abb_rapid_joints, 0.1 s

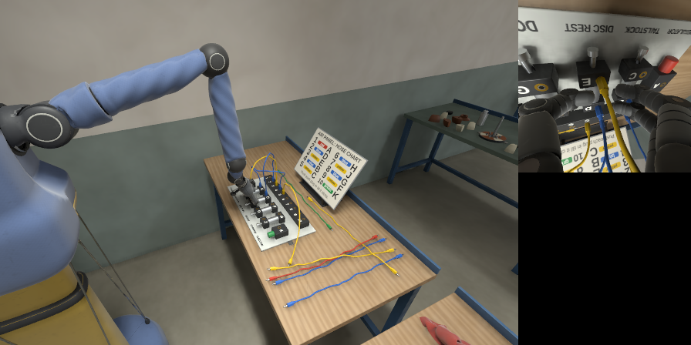R joints -12 107 -86 107 26 -28 90, 151 -950 918, 29 -46 -84, 95 3 31, 29, tips 0 -27 159, 15 25 160, -15 25 161. Torso joints 924. Base. Camera -889 -530 1847, 75 -33 -57, -42 -91 -2
MoveAbsJ [-11.7,107.1,-85.5,106.7,25.6,-28.1,89.7], vmax, fine, tool0;
g_MoveTo 29.1;
Set_thumb [0.0,-26.6,159.0];
Set_index [15.2,25.1,160.1];
Set_middle [-15.2,25.0,160.6];
Set_torso [924.3];
Set_base [0.0,0.0,0.0];

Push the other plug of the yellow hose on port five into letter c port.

MoveAbsJ [-11.6,107.3,-85.6,107.0,25.7,-28.2,89.6], vmax, fine, tool0;
Set_thumb [0.0,-26.4,159.0];
Set_index [15.2,25.6,160.0];
Set_middle [-15.2,25.1,160.5];
